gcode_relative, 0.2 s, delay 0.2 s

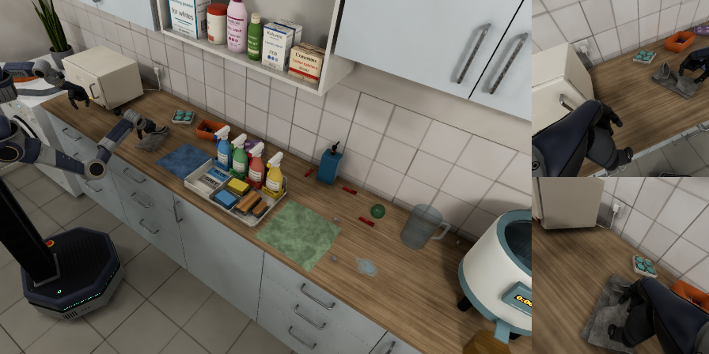R 598 53 73, -11 19 -97, 76 65 4, 25, tips 15 19 124, 15 75 126, 7 43 74, -10 41 66, -22 39 60. L 365 290 177, -1 -38 -93, -90 -39 17, 25, tips 15 -19 124, 15 -75 126, 6 -44 74, -10 -40 66, -21 -39 60. Base. Camera 334 -1471 1197, 41 58 -70, 85 -52 7

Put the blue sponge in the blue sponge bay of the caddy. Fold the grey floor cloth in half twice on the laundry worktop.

T1 G91 G1 X-2.7 Y-1.4 Z-3.6 A-0.3 B0.7 C-0.2 S25.3
T2 G91 G1 X0.0 Y0.0 Z0.0 A0.0 B0.0 C0.0 S24.7
